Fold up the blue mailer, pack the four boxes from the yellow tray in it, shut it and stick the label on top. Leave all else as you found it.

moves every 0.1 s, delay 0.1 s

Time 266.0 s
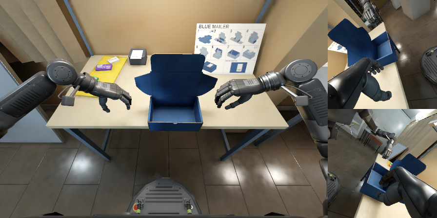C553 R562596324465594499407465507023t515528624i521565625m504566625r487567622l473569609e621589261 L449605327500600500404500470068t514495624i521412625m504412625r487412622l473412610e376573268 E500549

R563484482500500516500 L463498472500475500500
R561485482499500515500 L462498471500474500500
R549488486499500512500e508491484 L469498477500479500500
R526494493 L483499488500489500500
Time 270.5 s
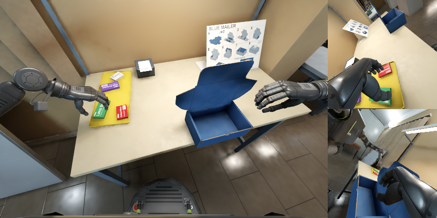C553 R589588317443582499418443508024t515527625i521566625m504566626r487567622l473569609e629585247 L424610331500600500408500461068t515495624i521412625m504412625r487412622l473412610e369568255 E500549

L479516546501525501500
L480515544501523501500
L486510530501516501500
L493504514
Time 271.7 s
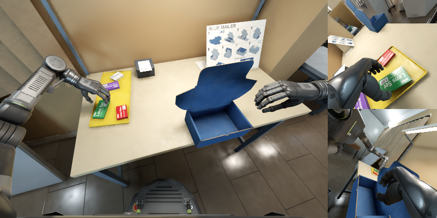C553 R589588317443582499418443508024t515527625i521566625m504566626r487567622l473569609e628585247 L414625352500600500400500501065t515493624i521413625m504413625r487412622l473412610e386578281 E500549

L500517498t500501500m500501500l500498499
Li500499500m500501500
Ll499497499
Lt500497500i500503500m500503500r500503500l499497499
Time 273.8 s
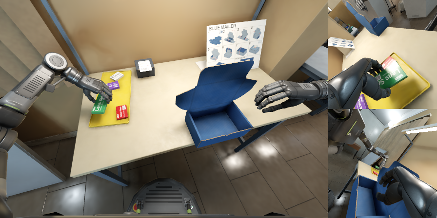C553 R589588317443582499418443508024t515527625i521566625m504566626r487567622l473569609e629585247 L423615347500600501400500500053t516487624i521419625m504419625r487420621l472422609e383576277 E500549

L558477466499496499500e493496493
L561481465500496499500
L562488465500496499500
L564492465500497499500
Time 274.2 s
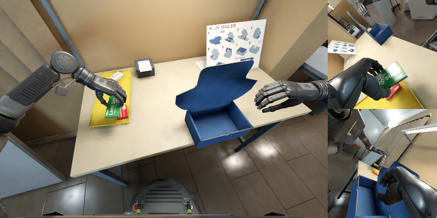C553 R589588317443582499418443508024t515527625i521566625m504566626r487567622l473569609e628585247 L450606333499600501400499494053t516487624i521419625m504419625r487420621l472422609e380575274 E500549

L564496466499497499500
L564497467499496499500
L563498467500496499500
L563498467500496500500
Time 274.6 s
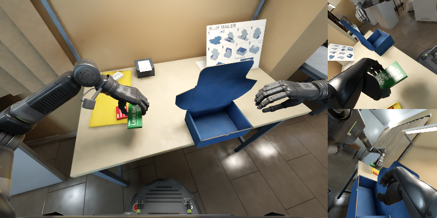C553 R589588317443582499418443508024t515527625i521566625m504566626r487567622l473569609e628584247 L472605321499600500401499490053t516487624i521419625m504419625r487420621l472422609e385578279 E500549

L564498469500496500500
L565498473500496499500e546507532
L568498482500496499500
L570499493500496499500
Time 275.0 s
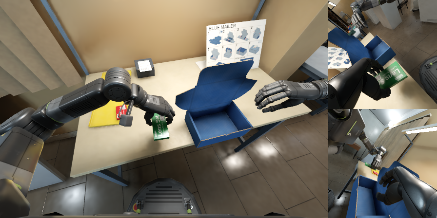C553 R589588317443582499418443508024t515527625i521566625m504566626r487567622l473569609e628584247 L498605310499600500401499485053t516487624i521419625m504419625r487420621l472422609e400582291 E500549

L569499506500497499500
L568500515500497499500
L566500522500497500500
L566501525500497500500
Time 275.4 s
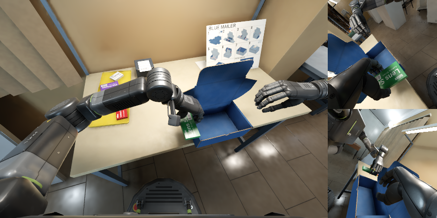C553 R589588317443582499418443508024t515527625i521566625m504566626r487567622l473569609e628584247 L526606313500600500402500480053t516487624i521419625m504419625r487420621l472422609e425582302 E500549

L564502525501497499500
L561507523501498499500e555479505
L543524517501498499500e536477505
L523541511e516483504
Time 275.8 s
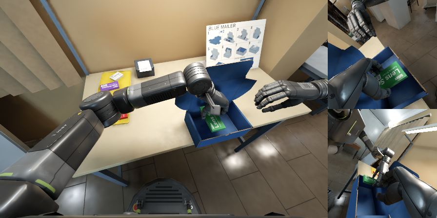C553 R589588317443582499418443508024t515527625i521566625m504566626r487567622l473569609e628585247 L551608322499600500403499477053t516487624i521419625m504419625r487420621l472422609e450578306 E500549

L506554506e504501500
L499554504t499485498r501503500e502514495
L497545502e501519493
L498531500
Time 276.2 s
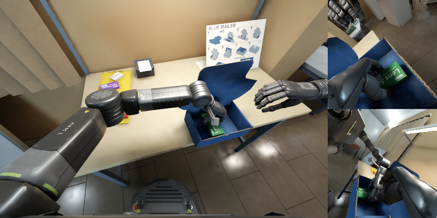C553 R588588317443582499418443508024t515527625i521566625m504566626r487567622l473569609e628585247 L555629325500600500403500476053t515487624i521419625m504419625r487420622l472422609e454576306 E500549

L499516499
hold
hold
hold
L498499500t500492500i500504500m500502500r500502500
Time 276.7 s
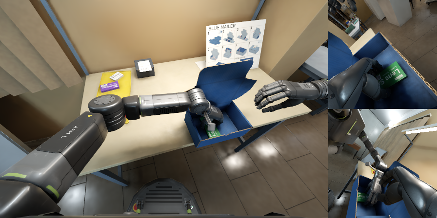C553 R589588317443582499418443508024t515527625i521566625m504566626r487567622l473569609e628585247 L555634325500600500403500476053t515487624i521420625m504419625r488420622l472422609e455580305 E500549

L498494499t501500500i500500501m500501500r500501500
L499475497t500501500i500499500m500499500r500499500l500499500
L500452494t500501500i500498500m500498500r500498500l500498500
L499438491t499501500m500497500r500497500l500497500e498461512
L493440489500498500500m500498500l500496500e493455512
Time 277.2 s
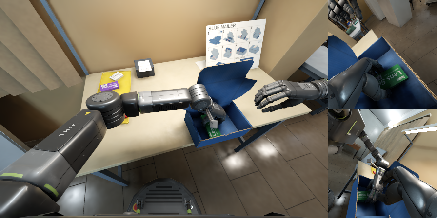C553 R588588317443582499418443508024t515527625i521566625m504566626r487567622l473569609e628585247 L555622323500600500403500476056t516489624i521418625m504418625r487418622l473421609e453572307 E500549

L474456486500494501500t500506500i500494500m500493500r500493500l500491500e475465510
L453473482500490500500t500506500i500494500m500494500r500493500l500491500e456482506
L437487479499487500500e443493501
L432493478499486500500
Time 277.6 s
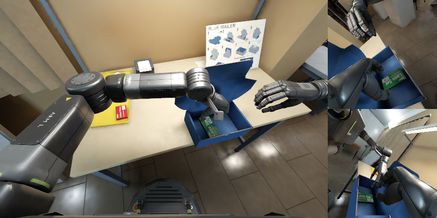C553 R588588317443582499418443508024t515527625i521566625m504566626r487567622l473569609e627585247 L546608319500600501405500469066t515493624i521413625m504412625r487412622l472412609e444563310 E500549

L431497479500486500500l500498499
L431498481500485501500
L431498490499483501500
L431498502499482501500l500500501e440496476
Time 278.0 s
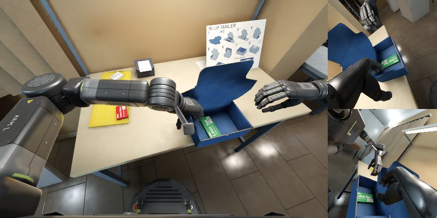C553 R589588317443582499418443508024t515527625i521566625m504566626r487567622l473569609e628585247 L520606310501600501413501451070t515496624i521411625m504411625r487410622l473409608e420563306 E500549

L434499518499481500500l500502501e444495472
L437499532500480500500l500501500e451496470
L443500542500479501500e460497473
L448501548500479501500l500498499e471495478
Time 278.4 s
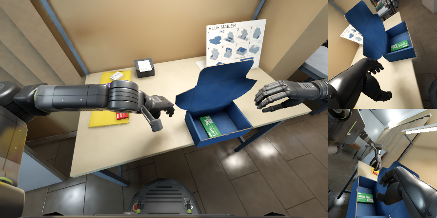C553 R589588317443582499418443508024t515527625i521566625m504566626r487567622l473569609e628584247 L492605318501600500431501428070t515496624i521411625m504411625r487410622l473412609e393562293 E500549

L450500550500479501500
L449500551500479500500l499496499
L449500549500479500500
L449500549500479500500
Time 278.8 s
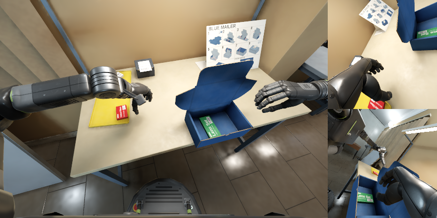C553 R589589317443582499418443508024t515527625i521566625m504566626r487567622l473569609e628585247 L474605335500600500451500413070t515496624i521411625m504411625r487410622l473412609e387560287 E500549

L450499549501479500500
L450500549501479500500e497496498
L449501549500479501500
L450502549500479501500
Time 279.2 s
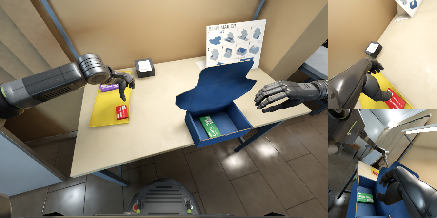C553 R589588317443582499418443508024t515527625i521566625m504566626r487567622l473569609e628585247 L454606355501600500478500402070t515496624i521411625m504411625r487410622l472409608e384560284 E500549

L451505549501480500500
L452509547501480500500
L453514546501480501500
L454519546501480501500e522506519
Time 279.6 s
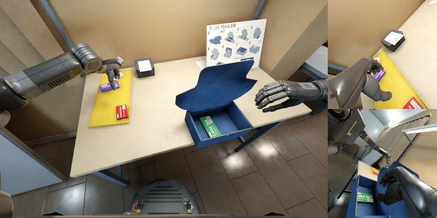C553 R589588317443582499418443508024t515527625i521566625m504566626r487567622l473569609e628584247 L432608377500600499510499401070t515496624i521411625m504411625r487410622l472409608e389561288 E500549

L456523546501481500500e527506521
L459523543501482500500
L474516527501488501500
hold
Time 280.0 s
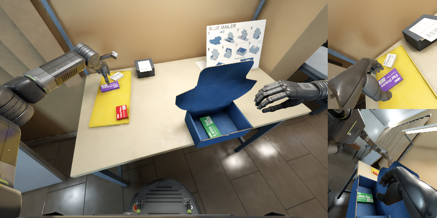C553 R589589317443582499418443508024t515527625i521566625m504566626r487567622l473569609e628585247 L415617394501600499535499406070t515496624i521411625m504411625r487410622l472409608e399563296 E500549

hold
hold
hold
hold
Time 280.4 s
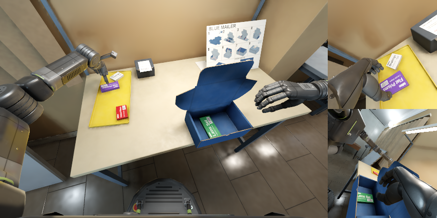C553 R589588317443582499418443508024t515527625i521566625m504566626r487567622l473569609e628585247 L414618395500600500537500407070t515496624i521411625m504411625r487410622l472409608e399564296 E500549

hold
L501499500
hold
hold
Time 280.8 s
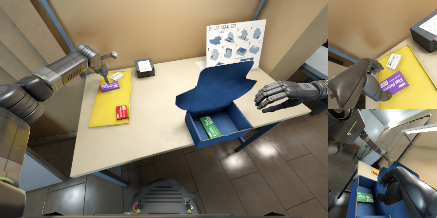C553 R589589317443582499418443508024t515527625i521566625m504566626r487567622l473569609e628585247 L414618395500600500537500407070t515496624i521411625m504411625r487410622l472409608e400564297 E500549

hold
L499519499i500499500
L499538499
L498544498
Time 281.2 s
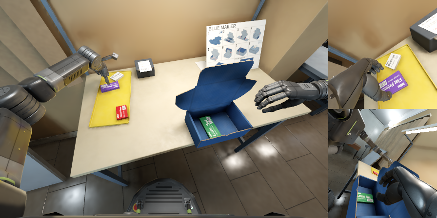C553 R589588317443582499418443508024t515527625i521566625m504566626r487567622l473569609e628585247 L414623396500600500537500407070t515496624i521411625m504411625r487410622l472409608e400565297 E500549

L498531499
L499516499
L499505499
hold
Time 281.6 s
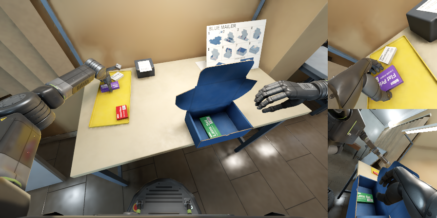C553 R589588317443582499418443508024t515527625i521566625m504566626r487567622l473569609e628585247 L414634395500600500537500407070t515496624i521411625m504411625r487410622l472409608e403571297 E500549

Lt500497500i500503500m500503500r500502500l500503501
Lt500495500i500505500m500505500r500505500l500505501
Lt500495500
Lt500495500i500505500m500505500r500505500l500504500
Lt500495500i500505500m500505500r500505500l500504500
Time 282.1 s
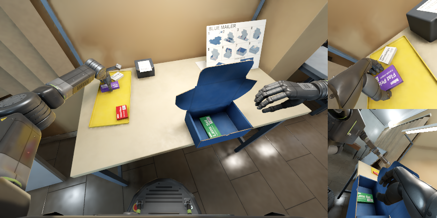C553 R589589317443582499418443508024t515527625i521566625m504566626r487567622l473569609e628585247 L414634396500600500537500407063t515492624i521415625m504414625r487414622l473413610e403571297 E500549

Li500505500m500505500r500505500
Lt500496500i500505500m500505500r500505500l500504500
Lt500499500i500501500m500499500r500505500l500504500
Lt500494500i500502500m500501500
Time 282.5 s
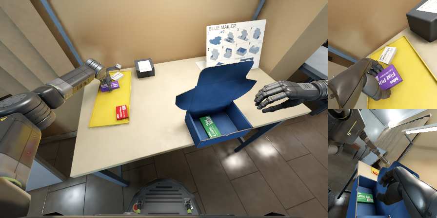C553 R589589317443582499418443508024t515527625i521566625m504566626r487567622l473569609e628585247 L414634396500600500537500407055t515490624i521419626m504420625r487420622l473419610e403571297 E500549

Lt500487499i500504500r500501500
Lt500483498i500506499m500503499r500501500
Lt500485498i500507499r500502499
Lt500485498i500509499m500506499l500503500
